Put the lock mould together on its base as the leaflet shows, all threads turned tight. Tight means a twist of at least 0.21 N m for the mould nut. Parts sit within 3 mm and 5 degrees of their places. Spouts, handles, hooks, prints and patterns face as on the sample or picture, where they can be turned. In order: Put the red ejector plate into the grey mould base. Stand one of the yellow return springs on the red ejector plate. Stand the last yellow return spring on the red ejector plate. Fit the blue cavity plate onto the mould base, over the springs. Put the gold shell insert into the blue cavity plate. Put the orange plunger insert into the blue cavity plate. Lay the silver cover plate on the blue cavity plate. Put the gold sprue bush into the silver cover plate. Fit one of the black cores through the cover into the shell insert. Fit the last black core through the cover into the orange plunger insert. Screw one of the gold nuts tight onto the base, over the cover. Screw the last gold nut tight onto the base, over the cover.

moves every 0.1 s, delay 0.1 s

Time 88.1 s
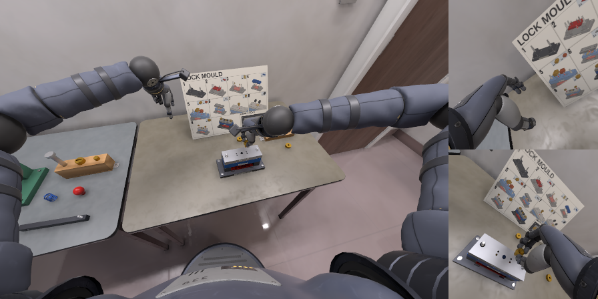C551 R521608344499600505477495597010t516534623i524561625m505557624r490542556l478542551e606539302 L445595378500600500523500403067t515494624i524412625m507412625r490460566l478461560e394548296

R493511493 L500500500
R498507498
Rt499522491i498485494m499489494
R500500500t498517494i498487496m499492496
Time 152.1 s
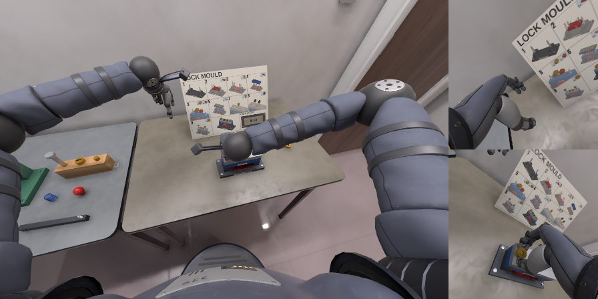C551 R502617337499600509502491600018t512530624i524560625m506565625r490541557l479541552e582548316 L445595379500600500523500403067t515494624i524412625m507412625r490460566l478461560e394548296

R501500501500557499500t509528489i497491496m499483493e443500509
R502500501500557499500e444487503 Le500501500
R503499500500545499500t516527490m499482492r500502499e458480499
R503499499500522499500t519527490
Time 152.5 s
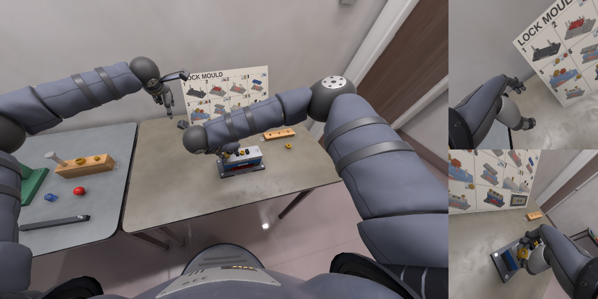C551 R502616338507600506575491565015t504532622i524558624m506566626r490541556l478542551e557547320 L445595378500600500523500403067t515494624i524412625m507412625r490460566l478461560e394547296

R504499498500506499500t521527490m499480491
hold
Rt506527489i498491497m499477489
Rt495504499i500497499m500490496
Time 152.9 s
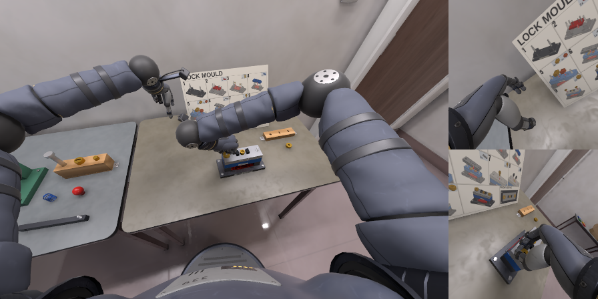C551 R502616338509599506582490556000t526547619i523556623m505562625r490543556l478542551e552544319 L445595378500600500523500403067t515494624i524412625m507412625r490460566l478461560e394547295

Rt491483507i501501501m501506502
R499500494t491481506i501503500m500508502
R499500494t491480506i500505501m500509502
Rt491481505i500505500m500507500
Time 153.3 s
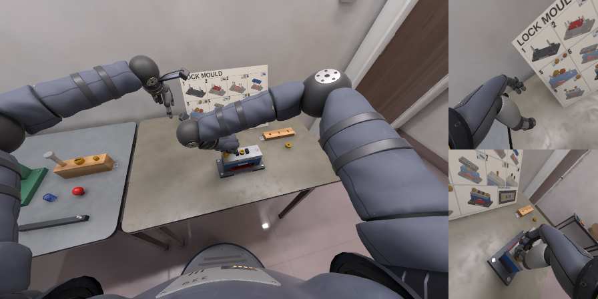C551 R502616339509599506582489556001t527546619i524557623m506566626r490543556l478542551e552544320 L445595378500600500523500403067t515494624i524412625m507412625r490460566l478461560e394547296

R501502495t490478505i500506501r500499502l500499501
R501500495t488475505i500507501m500501499r500497503l501497503
R500495496t486473505i500506501r500498506l501498505e501491499
R503485500t486483501i500505501m500499500r500499504l500499503e503478497
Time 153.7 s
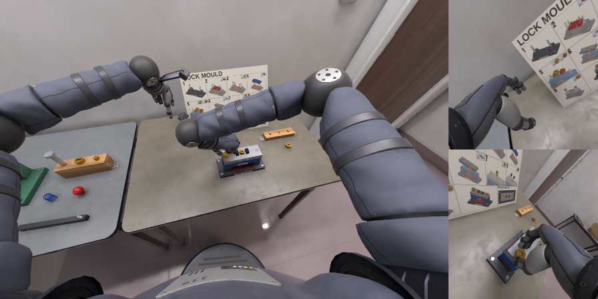C551 R502615338509599506582490556028t519525624i524565624m506571625r490541558l479539553e552543320 L445595379500600500523500403067t515494624i524412625m507412625r490460566l478461560e394547296

R507474503500497501500t496500500l500500502e509471495
R516475506499494501500t501502500i500507501m501504500r500500502l500500502
R528482510499490501500t504504500e536480494
R538492514499486501500r500500502e545483492
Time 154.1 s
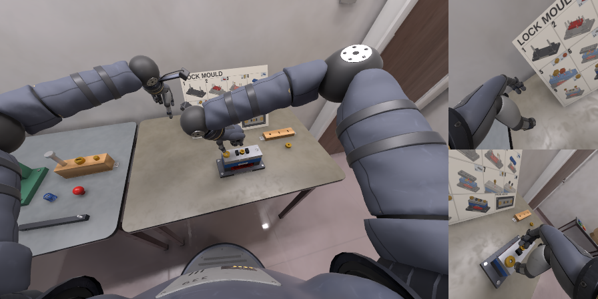C551 R507605340507600505578491561038t513518624i524572626m506572625r490540562l478539557e557534318 L445594379500600500523500403067t515494624i524412625m507412625r490460566l478461560e394547296

R541500515499484501500m500501500r500500502l501500502e551490490
R542505515499484501500r500500502e552496487
R542508516499484501500r500500502e552500484
R542510516499484501500l500500501e551503481
